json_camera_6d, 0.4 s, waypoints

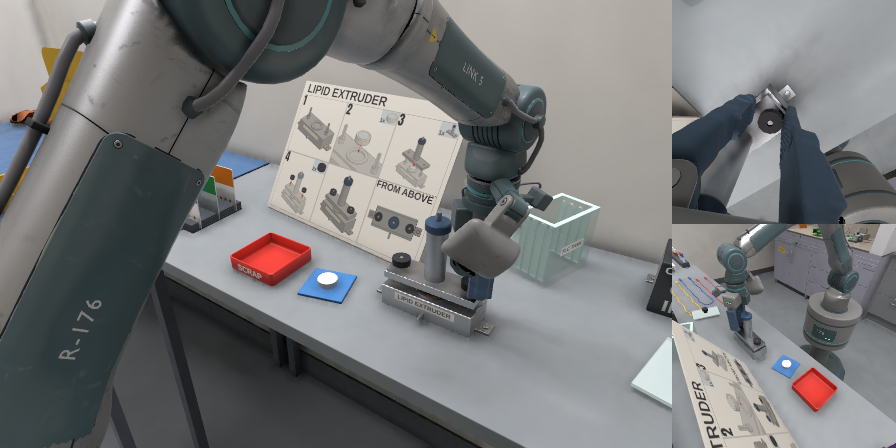R 203 91 653, 4 88 48, -6 48 -87, 36. Camera 473, -4 -88 -47
{"arm": {"position": [0.203, 0.091, 0.653], "rotation": [0.997, -0.010, -0.072, -0.058, 0.483, -0.874], "gripper": 0.036}}

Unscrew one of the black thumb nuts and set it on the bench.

{"arm": {"position": [0.185, 0.091, 0.655], "rotation": [0.506, 0.392, -0.769, -0.861, 0.276, -0.426], "gripper": 0.036}}
